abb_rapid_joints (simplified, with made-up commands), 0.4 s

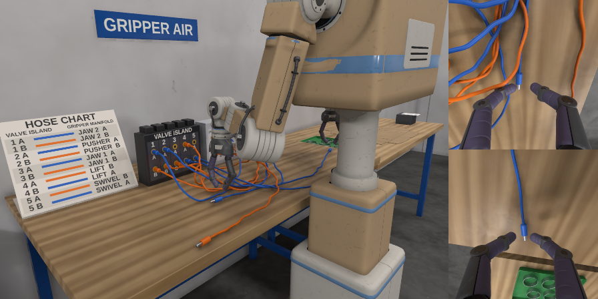R joints 16 8 43 84 -40 -101 -14, 337 -495 57, 0 -6 -100, 99 17 0, 24, tips 0 -21 146, 0 20 147. L joints 6 12 -32 105 33 -109 0, 309 237 60, -1 7 -100, -100 -1 1, 24, tips 0 20 146, 0 -20 146. Torso joints 673. Base. Camera -352 835 416, 71 -66 -27, -69 -73 -3
T_ROB_R: MoveAbsJ [16.1,7.8,42.9,84.4,-39.8,-101.5,-13.8], v10, fine, tool0;
T_ROB_R: g_MoveTo 23.5;
T_ROB_R: Set_thumb [0.0,-20.6,146.4];
T_ROB_R: Set_index [0.0,19.5,147.0];
T_ROB_L: MoveAbsJ [5.9,12.5,-31.6,105.4,32.8,-109.3,-0.2], v10, fine, tool0;
T_ROB_L: g_MoveTo 23.5;
T_ROB_L: Set_thumb [0.0,20.3,145.7];
T_ROB_L: Set_index [0.0,-19.8,146.4];
Set_torso [672.6];
Set_base [0.0,0.0,0.0];

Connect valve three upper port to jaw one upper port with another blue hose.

T_ROB_R: MoveAbsJ [8.9,9.7,33.1,89.1,-39.5,-95.3,-7.2], v100, fine, tool0;
T_ROB_R: g_MoveTo 17.1;
T_ROB_R: Set_thumb [0.0,-19.3,146.2];
T_ROB_R: Set_index [0.0,18.3,146.8];
T_ROB_L: MoveAbsJ [8.8,14.0,-36.4,100.2,30.8,-106.9,3.1], v60, fine, tool0;
T_ROB_L: Set_index [0.0,-19.7,146.4];
Set_base [0.1,0.0,0.0];
